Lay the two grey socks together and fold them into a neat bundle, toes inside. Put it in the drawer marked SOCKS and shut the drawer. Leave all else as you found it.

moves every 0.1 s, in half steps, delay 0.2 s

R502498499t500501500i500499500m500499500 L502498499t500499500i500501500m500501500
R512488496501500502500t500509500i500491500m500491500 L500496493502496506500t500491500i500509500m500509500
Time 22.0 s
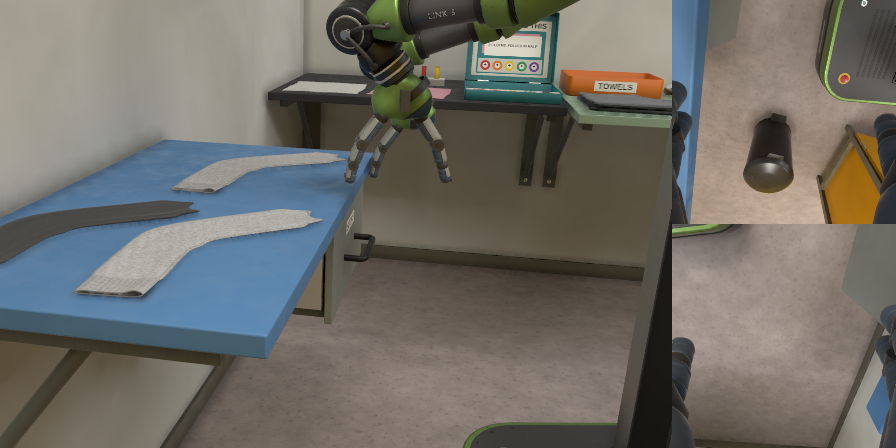C519 R540586598500600500400500497126t500425646i512574647m488574647e595491573 L526567513500600500600500503126t500575645i512426647m488426647e582485474

R528472495501500504500t500512500i500488500m500488500 L497492485506492513500t500488500i500512500m500512500
R534442493505496514500t500511499i500489499m500489499 L493488473508482519500t500489500i500511500m500511500
R524408496508492529500t500510499i500490499m500490499 L490484465508470519500t500489500i500511500m500511500
R510394486509498538500t500511500i500489500m500489500 L488484458506460513500t500489500i500511500m500511500
R501402473507512539500t500512500i500488500m500488500 L483486451504456502500t500489500i500511500m500511500
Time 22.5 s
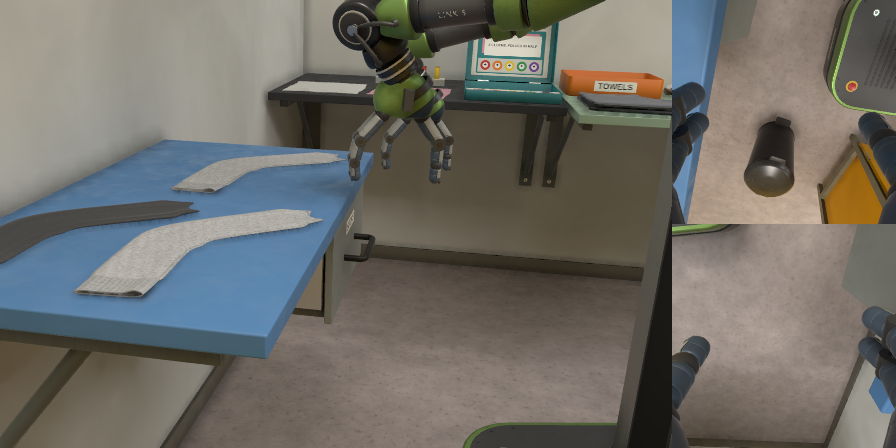C519 R544577598492600502400492494102t500440645i512559647m488559647e608492569 L524565510491600503599508514103t500561646i512441647m488441647e588488470

R492430457501538533500t500512500i500488500m500488500 L478490447501456494500t500489500i500511500m500511500
R487462443491564526500t500512500i500488500m500488500 L472494446500458490500t500489500i500511500m500511500
R483484434481582515500t500512500i500488500m500488500 L471496444498458487500t500489500i500511500m500511500
R483494427475590503500t500512500i500488500m500488500 L473498443500458486500t500489500i500512500m500512500
R484496424473588492500t500512500i500488500m500488500 L475498442498458487500t500489500i500512500m500512500
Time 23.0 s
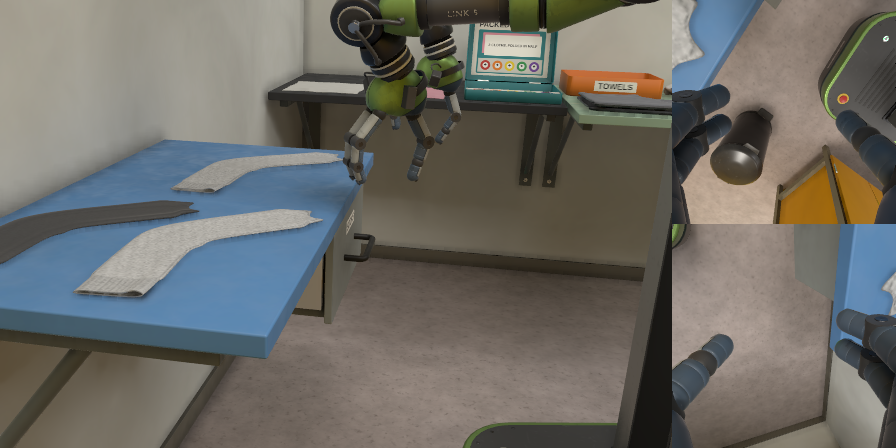C519 R542563588471595509408470526065t500458646i512541647m488541647e623490565 L519563498493600501589505546068t500543646i512458647m488458647e588488466

R482498422471584483500t500512500i500488500m500488500 L475498442499456491500t500488500i500512500m500512500
R482500422473576475500i500492500m500492500 L476498441499454496500t500488500i500512500m500512500
R481500423477570467500t500510498i500493499m500493499 L476500441500452500500t500495499i500504499m500504499
R481498423482566471500t500504500i500497500m500497500 L476500441500452500500t500483494i500513496m500513496
R482498422488568479500t500508498i500493499m500493499 L475500442500452500500t500495499i500504499m500504499
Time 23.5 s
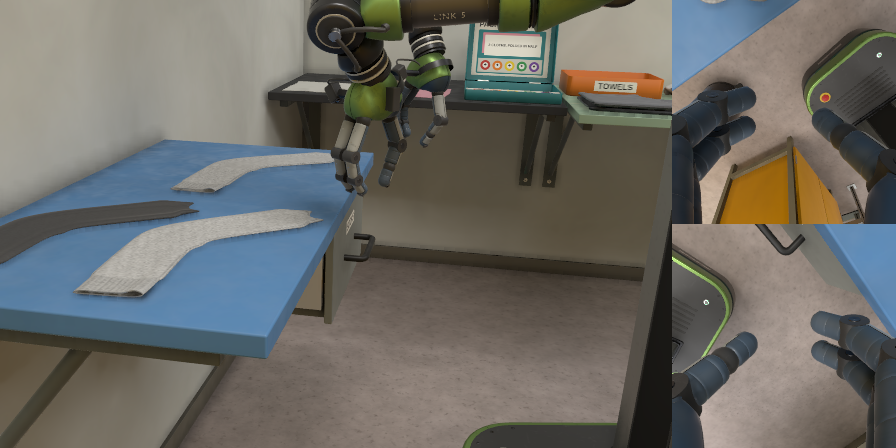C519 R538563571489599504441490580034t500475645i512525646m488525646e617491567 L513563485500600500568500574035t500527646i512474647m488474647e585488462

R484500421492570488500t500519493i500484495m500484495 L476498441500452500500t500486495i500511497m500511497
R484500421495574496500t500504499i500497499m500497499 L476498441498452501500t500504503i500497502m500497502
R485498423497576499500t500493503i500504502m500504502 L476498441498452501500t500506503i500497502m500497502
R485498423497578502500 L475498442498452501500
R485500423497578502500 L475498442498452501500
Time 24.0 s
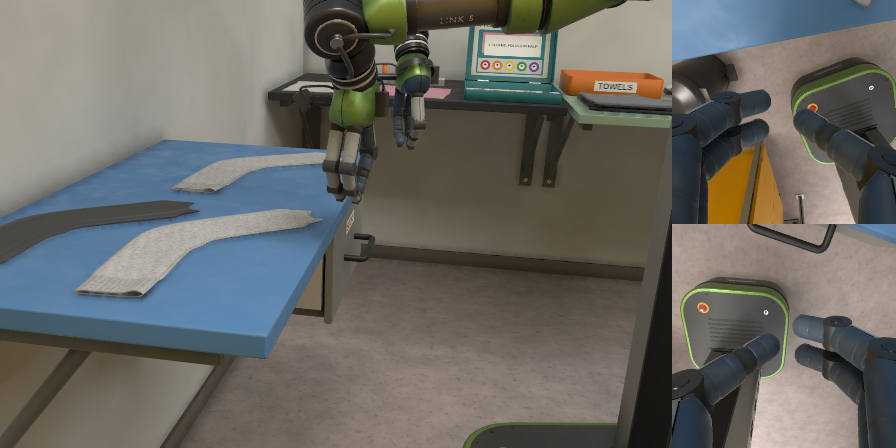C519 R534563554501600501491499600017t500484643i512518645m488518645e617491569 L507563472500600500536500593023t500520645i512480646m488480646e585488458

R484500421497578502500 L475498442501452502500t500501500
R485500423498578501500 L476500444501452502500
R484500424499578503500 L476500444500452500500
R484504421499568503500 L476504441498458501500
R483510417498552504500 L474508438498466501500
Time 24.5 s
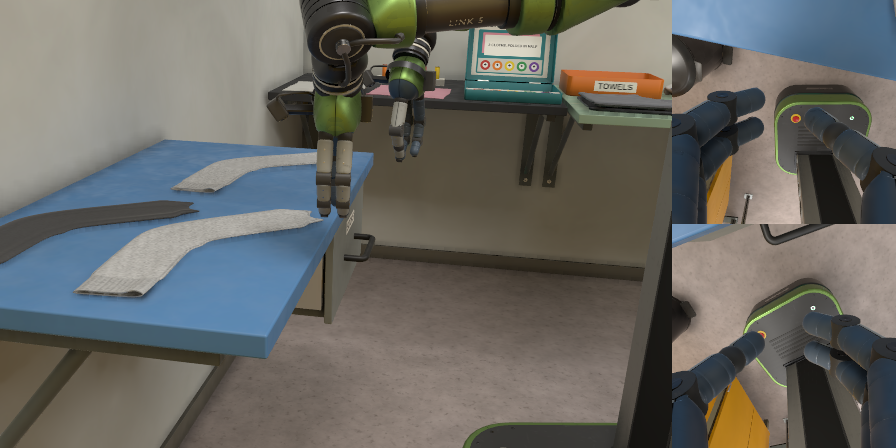C519 R530563537501600501549498587027t500477646i512522647m488522647e620491572 L501563459500600500499500600028t500523646i512478647m488478647e584487454

R483514419498534504500 L475514442498478501500
R487516431 L477516450
R491512452 L486514466
hold
R500502493 L499500496
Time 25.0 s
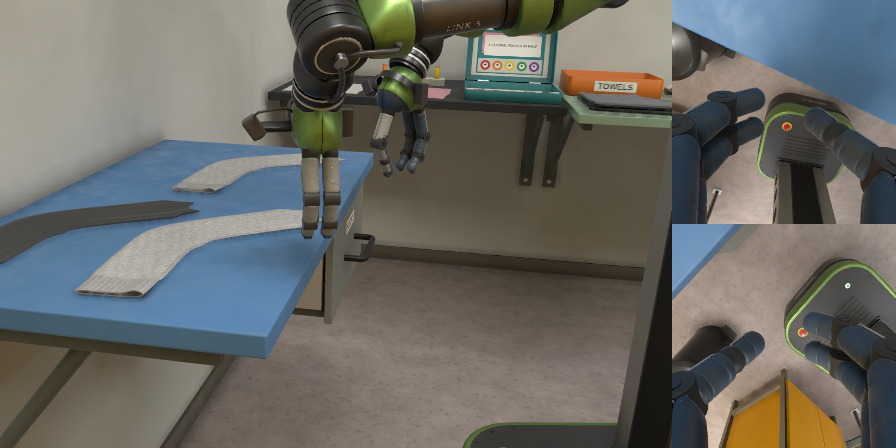C519 R526566521500600501570499572027t500477646i512522647m488522647e614492572 L495566447500600500482500598028t500523646i512478647m488478647e579485450

R503500501
hold
hold
hold
B501501499
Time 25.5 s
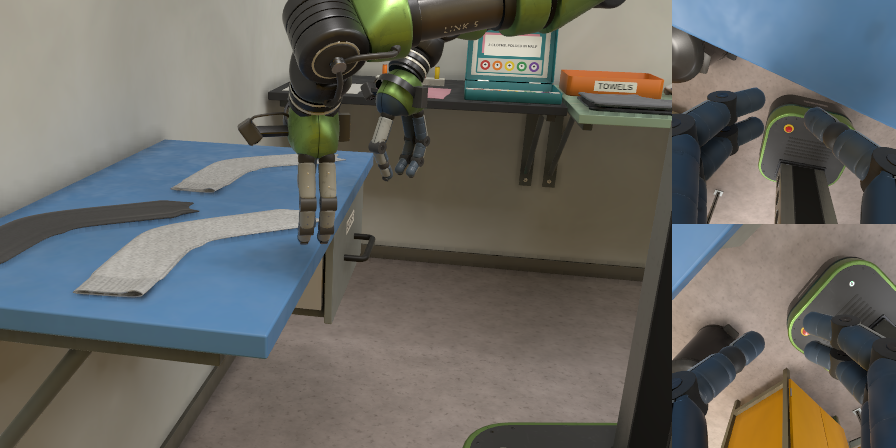C519 R526566520500600500570500572027t500477646i512522647m488522647e613492572 L495566447500600500482500598028t500523646i512478647m488478647e578485450

B505506496
B514514490
B523523484
B531531478
B538537474
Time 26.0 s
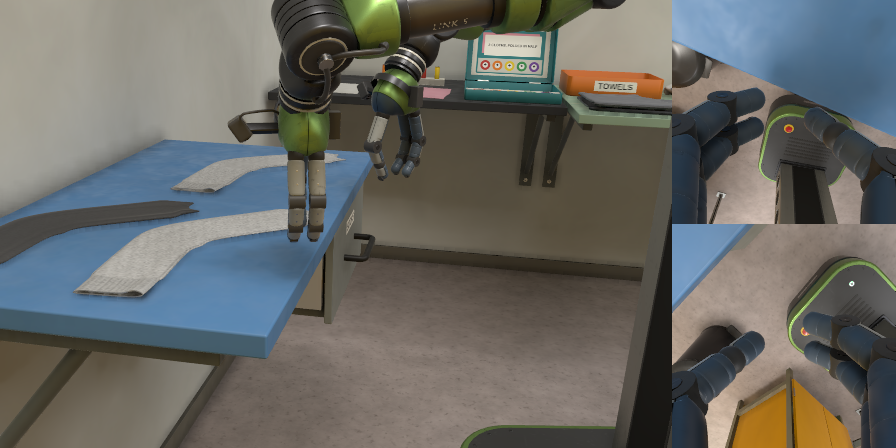C519 R522566518499600500572501570027t500477646i512522647m488522647e609492566 L489565446499600499485501599028t500523646i512478647m488478647e571485446

B543542471
B544543470
B544543469
B541540471
B537536474
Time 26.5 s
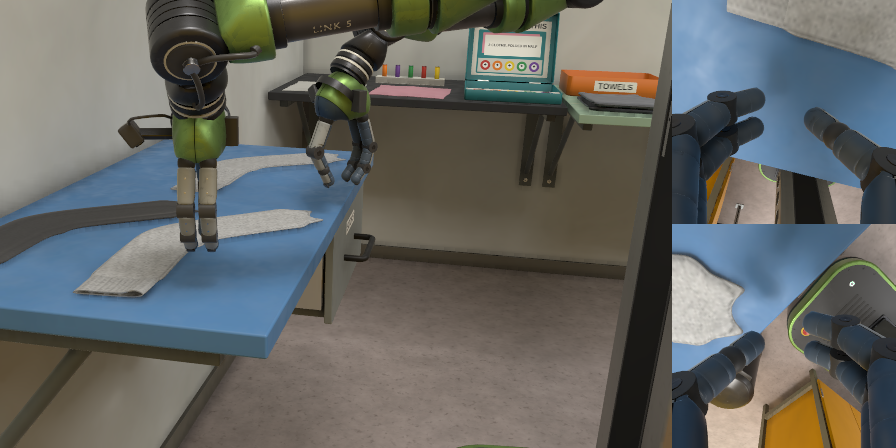C519 R499566506500600500579500562027t500477646i512522647m488522647e593492546 L458567438500600500496500600028t500523646i512478647m488478647e541485430

L506496503 B530530479
B522523484
B513513490
hold
hold
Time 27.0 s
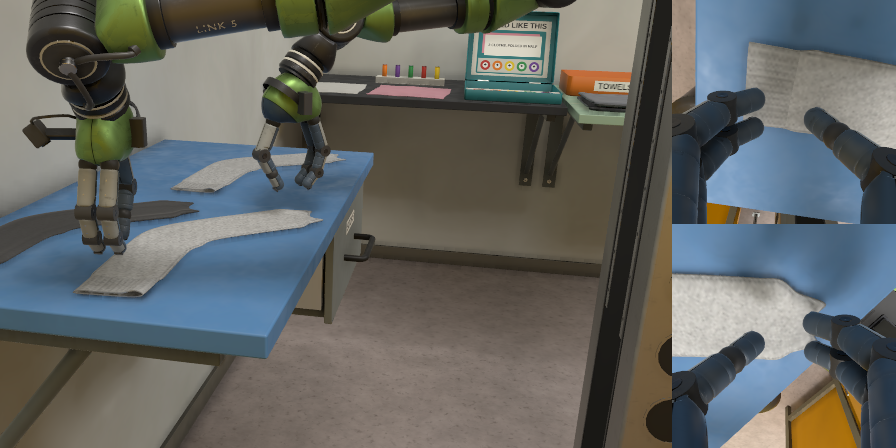C519 R484567501500600501583499556027t500477646i512522647m488522647e581492534 L438567435500600500503500600028t500523646i512478647m488478647e522485422

hold
hold
hold
hold
hold
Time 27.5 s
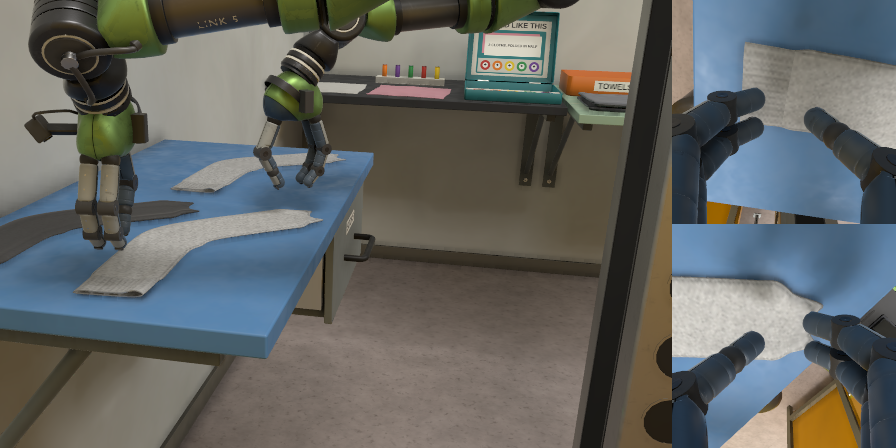C519 R485566502500600500583500556027t500477646i512522647m488522647e581492534 L439566436500600500503500600028t500523646i512478647m488478647e521485422

hold
hold
hold
hold
hold
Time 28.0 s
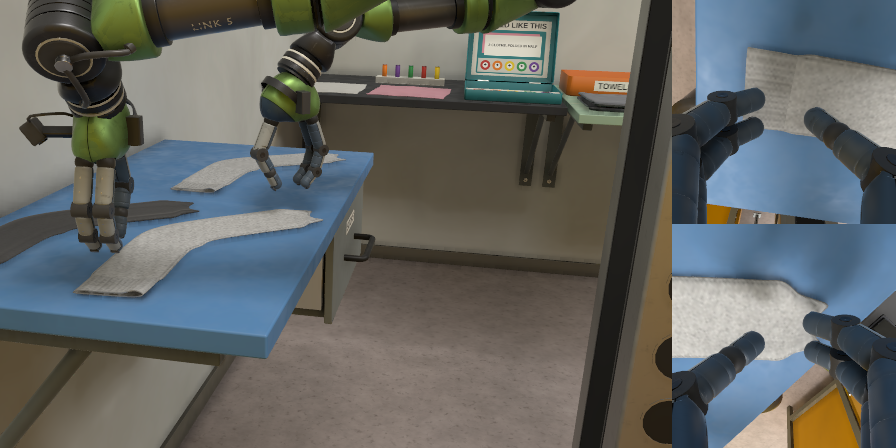C519 R485566501500600500583500556027t500477646i512522647m488522647e581492534 L439566436500600500503500600028t500523646i512478647m488478647e521485422

R507516493500502500500 L504516496
R512532487500504500500 L511532491500502500500
R512544487500504500500 L512544493
R508546491 L510546495
R504546496 L506544500
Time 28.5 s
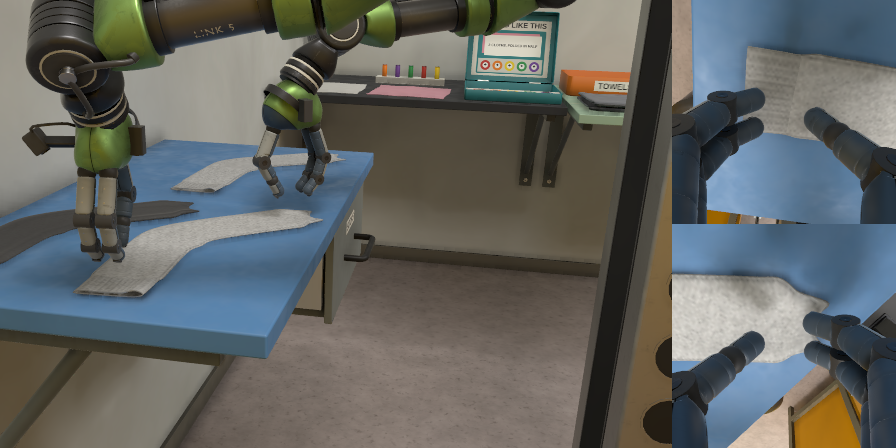C519 R486571500500600500584500554027t500477646i512522647m488522647e580492534 L440571435500600500504500600028t500523646i512478647m488478647e520485422

R504542498 L503540500
R501526499 L501526501
L503512500
R504510501
Rt500498500
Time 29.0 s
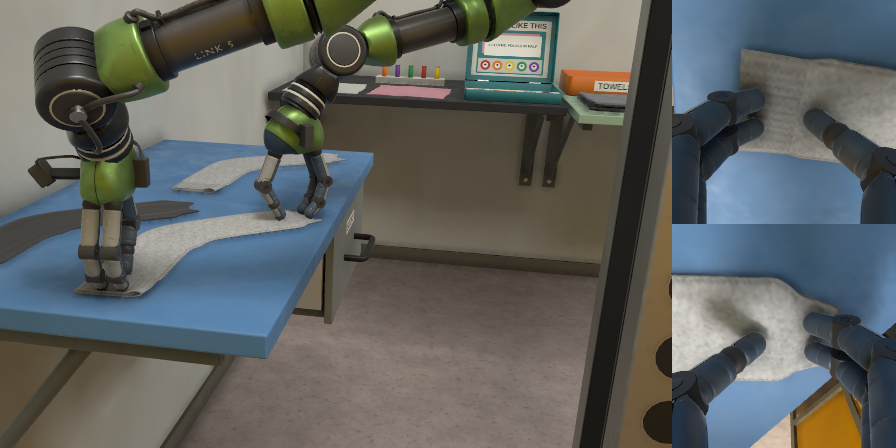C519 R486578499500600500584500554026t500478645i512522647m488522647e578492533 L440578435500600500504500600027t500523645i512479646m488479646e516483421

hold
Li500499500
Rt500498501i500501500 Lm500499501
Rm500501500
Rt500497501 Lt500501501m500498501
Rm500502501 Li500499501
R504508501 Li500498501
R504506501t500500501i500498501m500499501 Lt500498501i500502501m500502501
R500506500t500504500i500497500m500497500 L504506501t500490497i500507498m500508498
R497506497t500517494i500487496m500487496 L503506506t500477490i500517494m500518494
R496506496t500529486i500477491m500477491 L503506508t500468482i500526489m500526489
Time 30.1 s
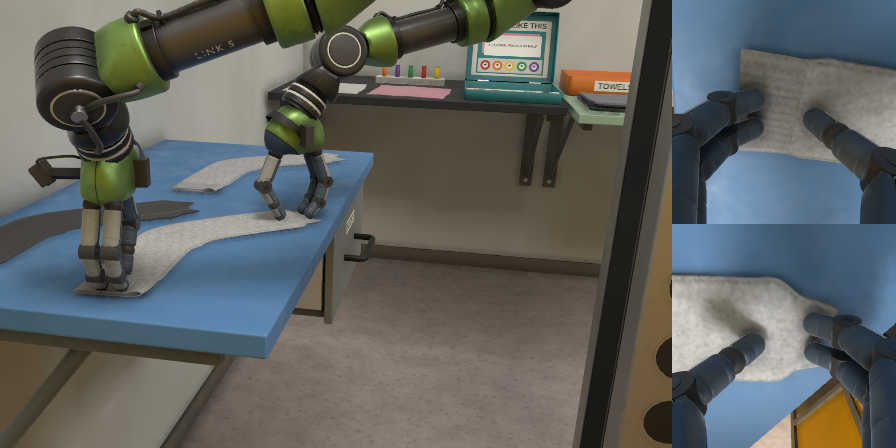C519 R486578499499600500584500554026t500478645i512521646m488521646e578492533 L440578435500600500504500600025t500522646i512479647m488479647e516483421

R496506496t500529484i500476490m500476490 L502502510t500475486i500521491m500521491
R496502496t500519490i500483493m500483493 L503500511t500484491i500516493m500516493
R496502496i500484493m500485494 L506502511t500485492m500516493
R496502496i500483493 L505504510t500485492i500516493
R494504495t500518490m500484493 L505504510t500484491m500517492
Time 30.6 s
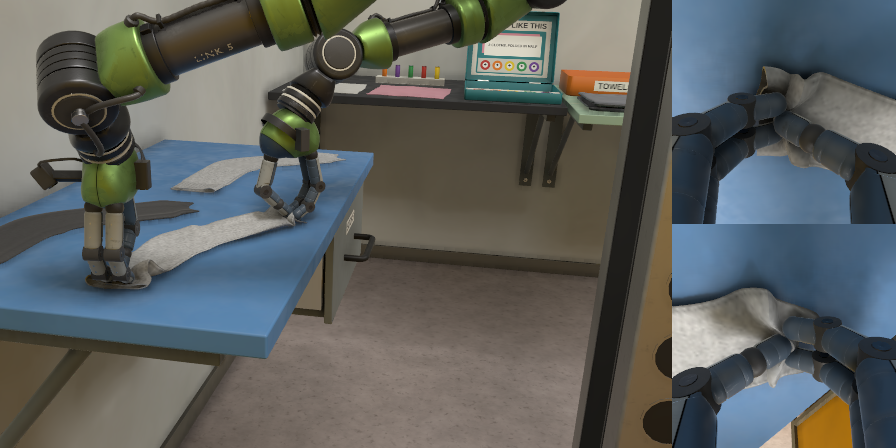C519 R485579498500600500584500554000t500496639i512508642m488506642e576492533 L440579437500600500504500600000t500502638i512493642m488493643e517483422

R496506496t500518489i500482492m500484492 L502506507i500517492
Rt500519489m500483492 Lt500483491
L503508503t500483490
Lm500518492
Ri500481491 Li500518491m500518491
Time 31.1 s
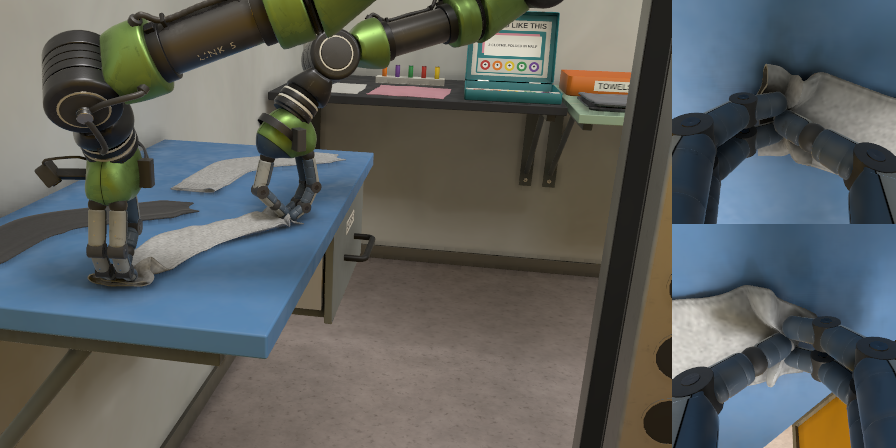C519 R484579497500600500584500554000t500496640i512508643m488506643e575492532 L440579438500600500504500600000t500502639i512493643m488493643e516483423

Rt500519488 Lt500483490
hold
R501506501 L504506501
R501490501 L504490501
R501470501 L504470501
R500438500 L503440500t500482489m500518491
R503414500t500520488m500483491 L503414500i500518491
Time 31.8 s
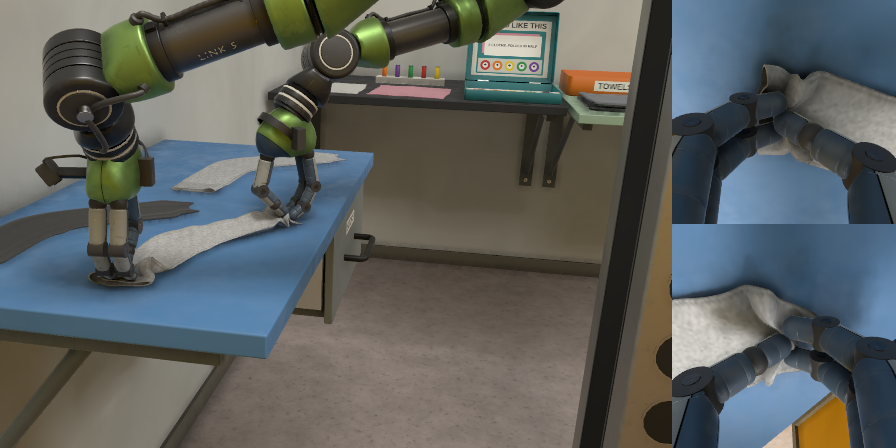C519 R483577497500600500584500554000t500496640i512507643m488506643e575492532 L440577438500600500504500600000t500502639i512493643m488494643e518484423

R504404498 L503402500i500519491
R506406500 L504404501m500519490
R501422501i500481491 L503422500i500519490
R501442501 L500442500501500499500t500481488
R500468500i500480490 L500468500
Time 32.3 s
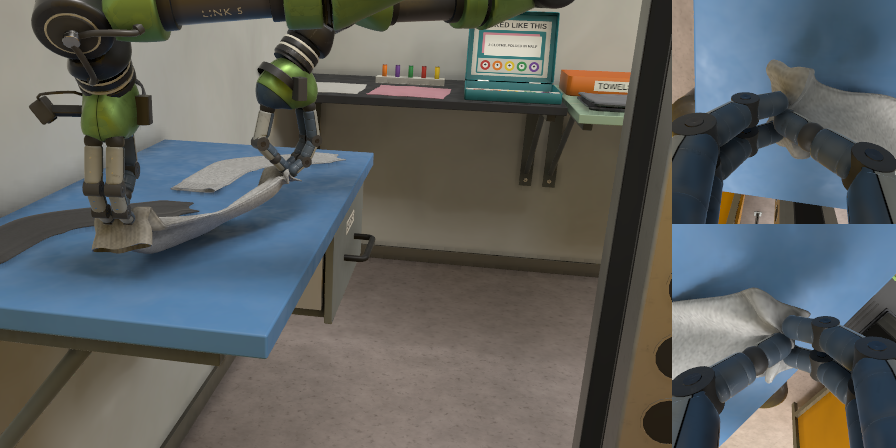C519 R484558497499600500584500554000t500496640i512507644m488506643e580492534 L441558438499600500504500600000t500502639i512494644m488494644e525487423

R500486500m500482491
hold
Rt500521487
hold
L503498500
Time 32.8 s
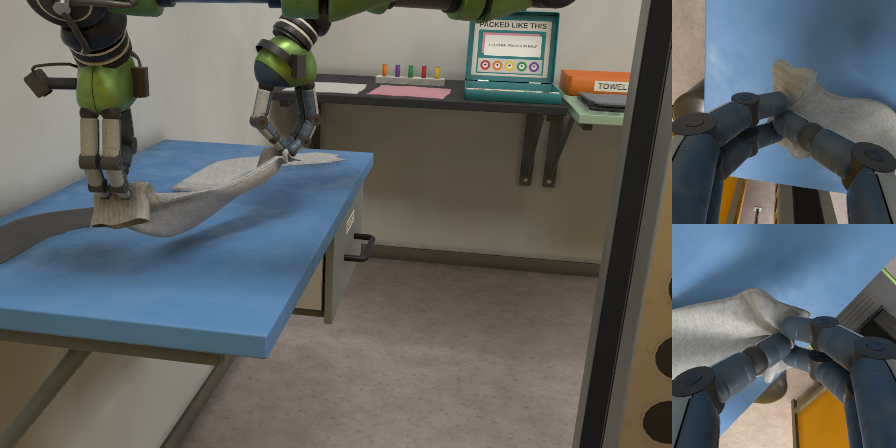C519 R483554497500600500584500554000t500496640i512507644m488505644e580492534 L440554438500600500504500600000t500502639i512494644m488494644e526487423

hold
Rm500482490
hold
hold
hold
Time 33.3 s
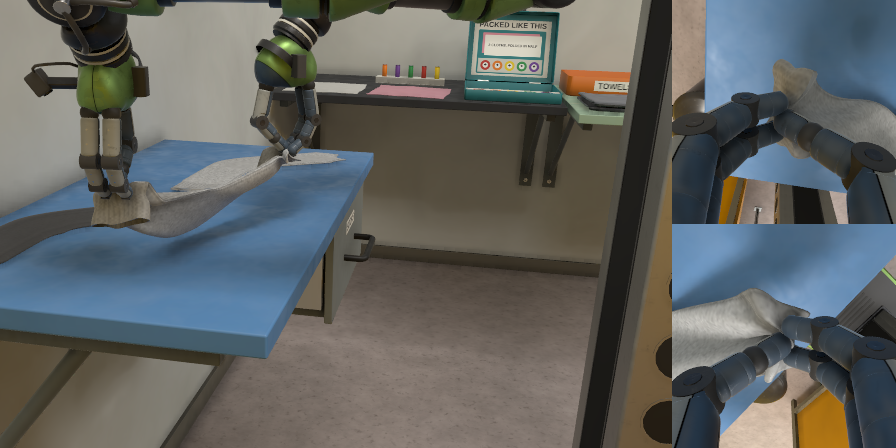C519 R483554497500600500584500554000t500496640i512507644m488505644e580492534 L441554438500600500504500600000t500502639i512494644m488494644e526487423

B501496500
B502487500
L502498504 B503477500
B505467500
B506458499
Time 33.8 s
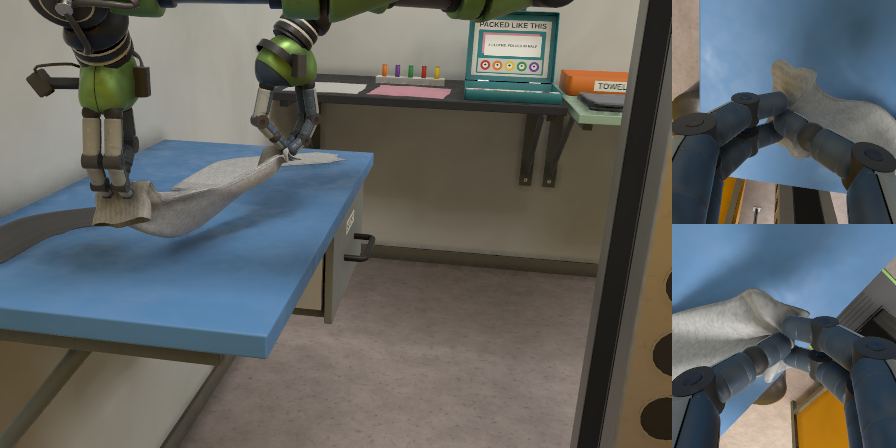C519 R483554501500600501584500554000t500496640i512507644m488505644e580492539 L441554442500600501504499600000t500502639i512494644m488494644e526487428

B507450499
B508444500
B509440500
B509437499
B510434499
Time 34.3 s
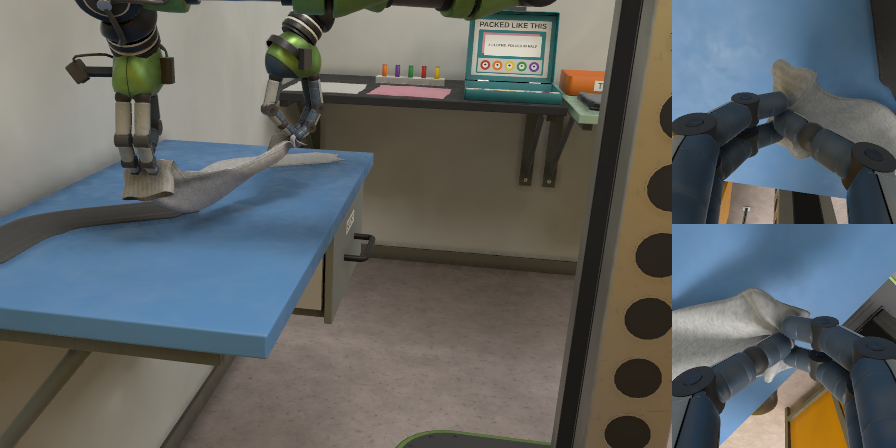C519 R485554531500600500584500554000t500496640i512507644m488505644e581492567 L442554472500600500504500600000t500502639i512494644m488494644e527487456

B510433500
B509434500
B509437499
B509441499
B508447500
